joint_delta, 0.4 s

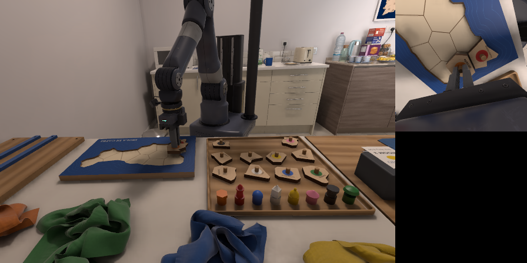R joints -3 27 101 0 52 83, 443 20 857, -1 0 -100, -99 -16 1, 10. Torso joints 421. Base. Camera 944 394 1170, -80 -45 -40, -47 88 -4

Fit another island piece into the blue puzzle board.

R499511505500484500490
